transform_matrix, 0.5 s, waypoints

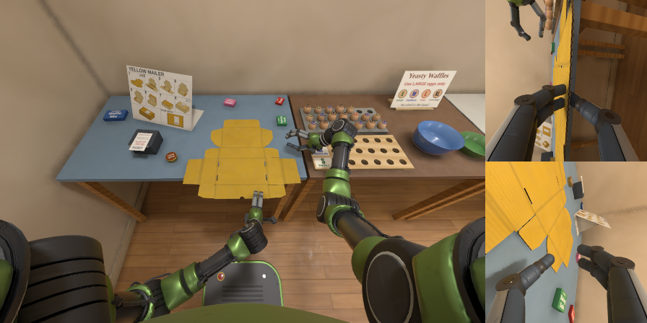R 685 -232 919, 35 89 -30, 19 24 95, 34, tips 0 -26 146, 12 25 147, -12 25 147. L 433 -70 840, 96 -17 -21, -21 4 -98, 0, tips 0 7 144, 12 -7 146, -12 -7 146. Base. Camera 105 -1 1574, 57 0 -82, 0 -100 0
right matrix: -0.916 0.193 0.351 0.685 0.391 0.241 0.888 -0.232 0.086 0.951 -0.296 0.919; gripper: 0.034; thumb: 0.000 -0.026 0.146; index: 0.012 0.025 0.147; middle: -0.012 0.025 0.147
left matrix: -0.171 -0.210 0.963 0.433 -0.985 0.035 -0.167 -0.070 0.001 -0.977 -0.213 0.840; gripper: 0.000; thumb: 0.000 0.007 0.144; index: 0.012 -0.007 0.146; middle: -0.012 -0.007 0.146
base: 0.000 0.000 0.000

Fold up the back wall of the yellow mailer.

right matrix: -0.874 0.363 0.323 0.705 0.374 0.079 0.924 -0.218 0.310 0.929 -0.205 0.869
left matrix: -0.171 -0.233 0.957 0.441 -0.985 0.041 -0.166 -0.069 -0.001 -0.972 -0.236 0.907; thumb: 0.000 -0.019 0.127; index: 0.012 0.015 0.134; middle: -0.012 0.015 0.134
